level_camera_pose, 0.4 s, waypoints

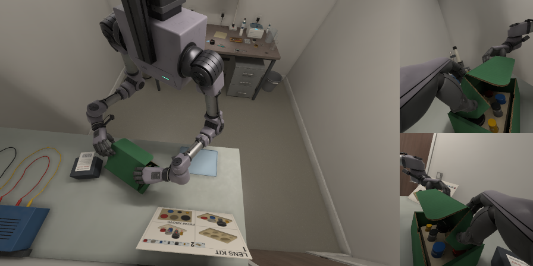R -418 776 335, 50 73 -46, 12 -59 -80, 48, tips 14 15 125, 24 80 125, 5 77 125, -13 74 122, -34 74 109. L -241 777 224, -63 73 25, 78 59 23, 54, tips 16 -12 125, 24 -81 125, 5 -81 125, -14 -81 122, -35 -81 109. Base. Camera 938, 6 86 51, 100 -7 0
R395694334550573454512441420048t500500500i500500500m500500500r500500500l500500500 L440694306437573525578559523054t500500500i500500500m500500500r500500500l500500500 B500500500

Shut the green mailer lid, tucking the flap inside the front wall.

R397700337542569441520430432047t501500500i500497500 L442699309429569512570570512051t499497500
